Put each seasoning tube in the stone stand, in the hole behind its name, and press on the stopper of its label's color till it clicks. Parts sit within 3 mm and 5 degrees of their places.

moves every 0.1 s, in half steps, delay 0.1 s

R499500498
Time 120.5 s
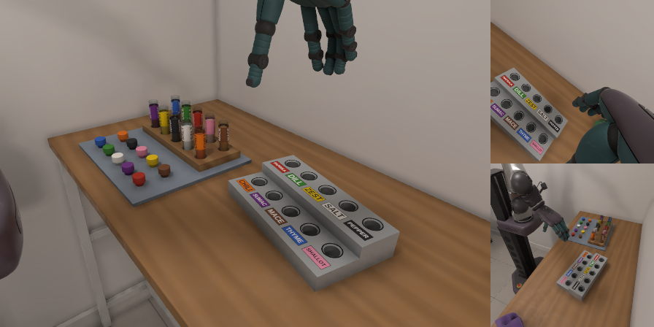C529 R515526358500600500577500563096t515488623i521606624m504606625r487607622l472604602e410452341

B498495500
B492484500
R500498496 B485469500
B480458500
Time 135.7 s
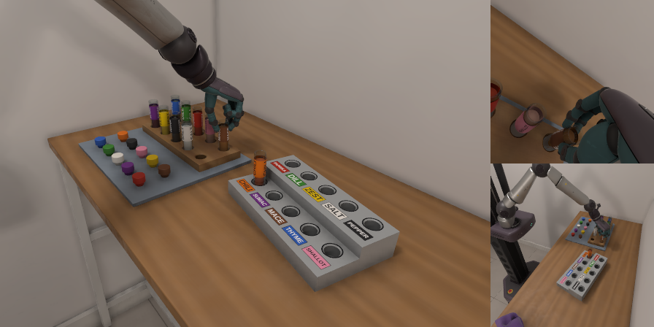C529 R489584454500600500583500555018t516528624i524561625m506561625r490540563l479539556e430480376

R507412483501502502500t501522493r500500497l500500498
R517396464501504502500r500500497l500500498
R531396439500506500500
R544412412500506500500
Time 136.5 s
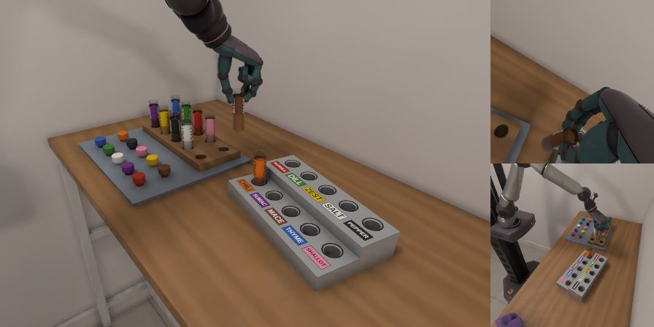C529 R501558431500600500587500549018t515528624i524560625m507561625r491541557l479541552e431464354

R564480376500512500500
R564488376500512500500
R566498376500510500500r500502499
R564512376500510500500
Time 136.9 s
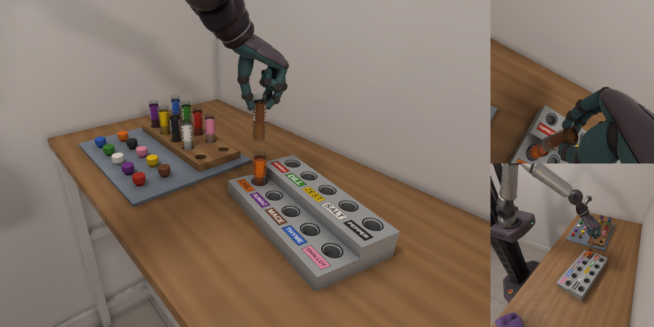C529 R512556411500600500590500543018t515528624i524560625m507561625r490542556l478542551e432460344

R562530380500510500500
R554554391500510500500
R546580406500508500500
R534594431500506500500
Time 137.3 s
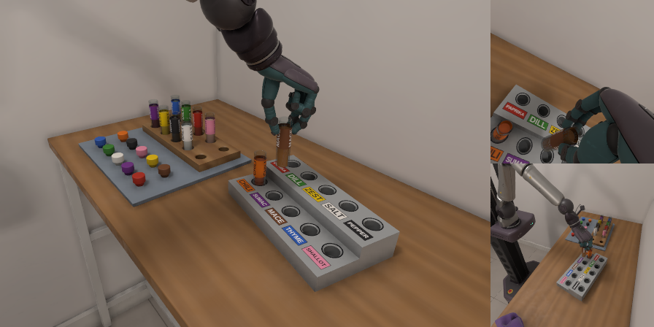C529 R521564392500600500592500538018t515528624i524560625m507561625r490543556l478542551e438460339

R519592459
R508570480
R503538492
hold
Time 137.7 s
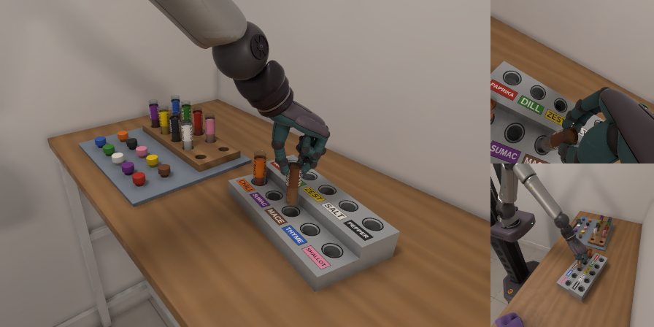C529 R524577387500600500593500537018t515528624i524560625m507561625r490543556l478542551e444464343

R498502496
hold
hold
R500508500
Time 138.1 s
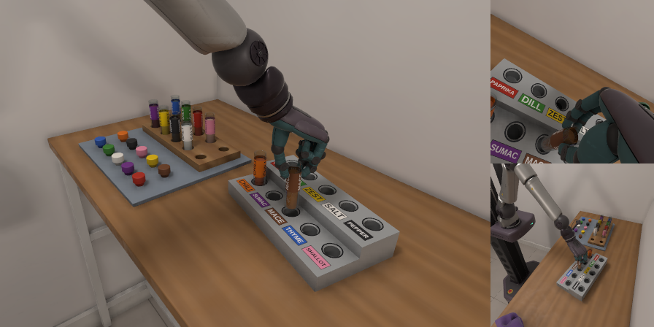C529 R524578387500600500593500537018t515528624i524560625m507561625r490543556l478542551e444464343

R499516503
R499524503
R500526500
R499530498
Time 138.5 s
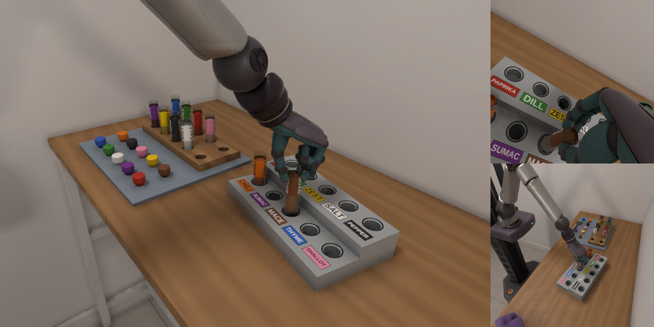C529 R524580387500600500593500537018t515528624i524560625m507561625r490543556l478542551e445465345

R500530496
R500526496t503523493m499489496
R501520497
hold
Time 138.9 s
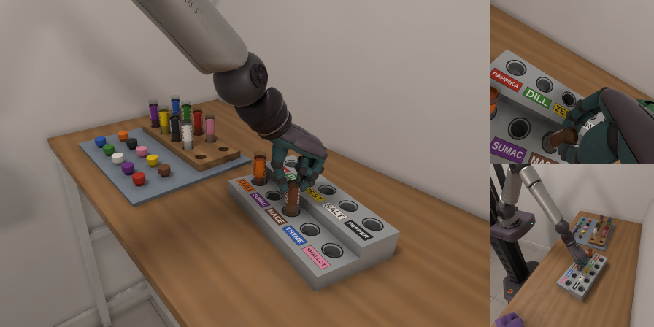C529 R524585387500600500593500537018t515528624i524560625m506561625r490543556l478542551e447468348

R499504498
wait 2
R499498498t501512497i499494498m500494498
R499496498t500499500i500499500m500499500
Rt500498500i500502500m500502500
